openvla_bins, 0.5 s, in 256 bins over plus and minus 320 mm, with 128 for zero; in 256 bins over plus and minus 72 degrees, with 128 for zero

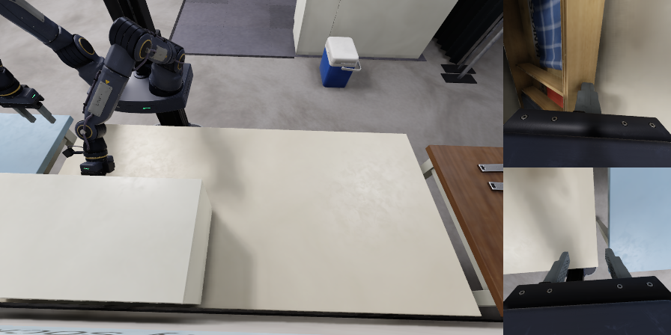R -743 -172 814, -2 52 85, -100 -4 0, 60. L -532 86 826, -4 94 33, 1 -33 94, 0. Base. Camera 824, 2 -52 -85

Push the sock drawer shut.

128 128 128 128 128 128 140 128 132 125 128 128 128 0 128 128 128
